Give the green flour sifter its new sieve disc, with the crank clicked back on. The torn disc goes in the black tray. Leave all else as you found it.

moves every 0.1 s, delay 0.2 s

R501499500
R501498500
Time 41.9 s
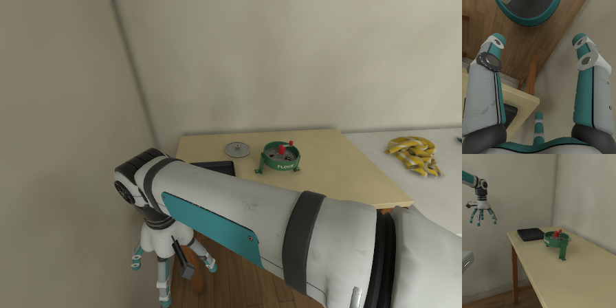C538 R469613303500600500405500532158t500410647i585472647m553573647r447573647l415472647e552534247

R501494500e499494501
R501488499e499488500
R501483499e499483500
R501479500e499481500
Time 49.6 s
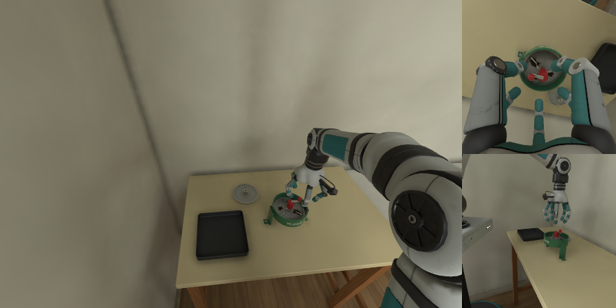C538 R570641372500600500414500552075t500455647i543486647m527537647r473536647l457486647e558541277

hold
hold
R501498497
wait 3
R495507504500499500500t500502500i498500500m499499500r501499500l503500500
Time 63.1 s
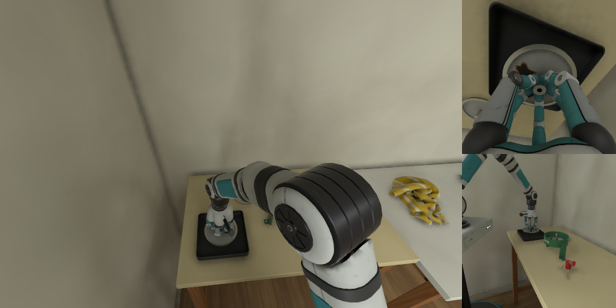C538 R490678357500600500413500549015t500486646i515496646m510514647r491512646l486495646e529550289

R500500499
R500508499
R500518499
R501522499
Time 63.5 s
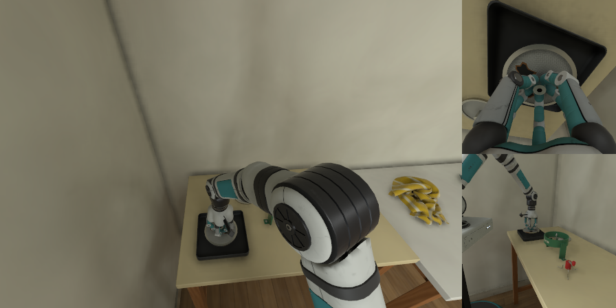C538 R490679357500600500413500549015t500486646i515496646m510514647r491512646l486496646e529551289

R501519498
R501513498
R501507499t500515491i479506486m486481485r512480485l520510486
Rt500505497i492502496m495493496r504493496l507504496
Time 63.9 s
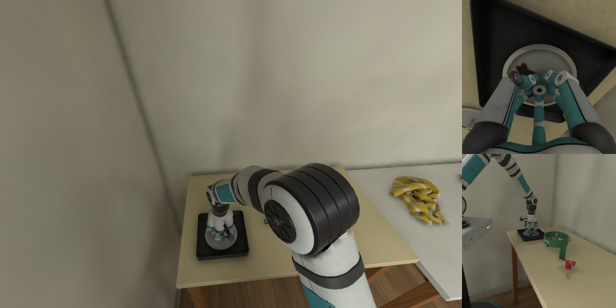C538 R490688357500600500413500549015t500486646i515496646m510514647r491512646l486496646e526555294

R501499499t500499500i500499500m500500501r500501500l499500500
Ri501500500m500501500
Rr500500499
Rt500500499i500500499m500500499r499500499l500500499
Rt500497499i502499499m501502499r498502499l497499499
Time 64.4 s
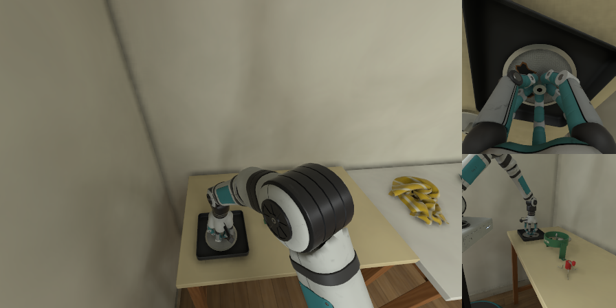C538 R490689357500600500413500549020t500484647i517495646m511516648r490514647l485495647e526555294

Rt500492500i506497500m504505499r496505500l492498500
Rt500490500i510496500m506508499r494507500l489497500
Ri507497501m504505500r496505501l493498501
Ri503499501
R500491499t500500501m500500501
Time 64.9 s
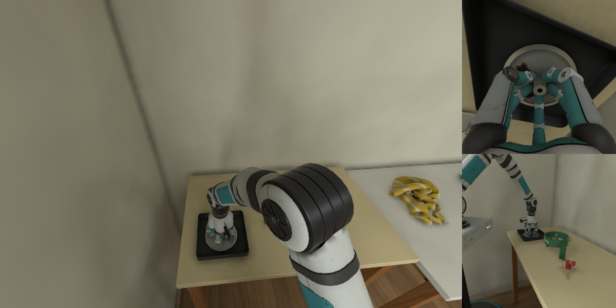C538 R490689357500600500413500549035t500475646i524492646m515521646r486520646l477493646e526555294

R501480499
R504468505m499499500
R509460514
R514463526
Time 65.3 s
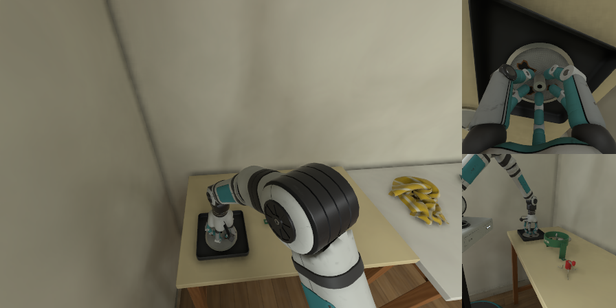C538 R490686357500600500413500549038t500474647i526492647m516522647r485521647l475492647e527553292

R520471536
R523481542
R524488545
R525494546
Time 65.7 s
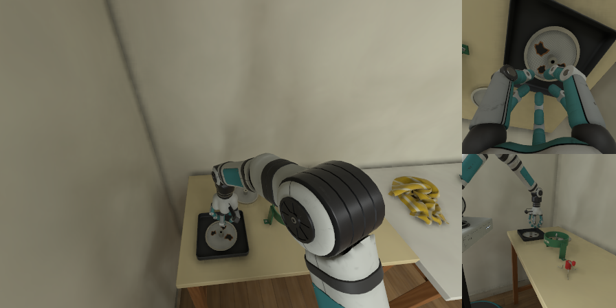C538 R497669371500600500413500549037t500474647i525492647m516521647r485521647l475492647e533552294

R525498546
R525501545
R525503545
R525508544
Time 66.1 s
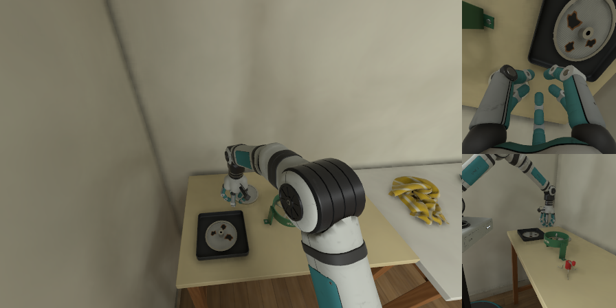C538 R506668389500600499413500549037t500474647i525492647m516521647r485521647l475492647e535559302

R524513543
R519520534
R512524521
R506520510
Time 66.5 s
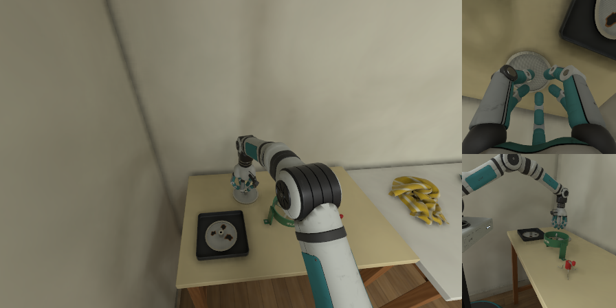C538 R518673411500600499413500549037t500474647i525492647m516521647r485521647l475492647e539577318

R503512503
R501506500
R500502499
R500500498
